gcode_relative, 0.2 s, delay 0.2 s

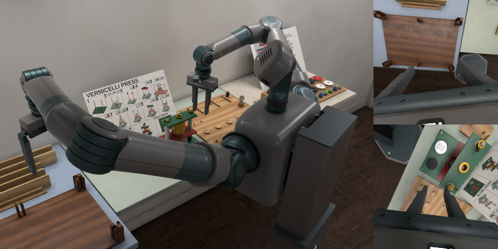R 495 -204 187, 1 0 -100, 98 17 1, 47. L 501 519 341, 0 0 -100, 0 -100 0, 128. Base. Camera -373 969 1080, 52 -65 -56, -77 -64 3

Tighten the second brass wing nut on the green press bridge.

T1 G91 G1 X14.0 Y6.3 Z0.2 A0.2 B-0.2 C2.8 S47.3
T2 G91 G1 X-0.2 Y0.4 Z-0.1
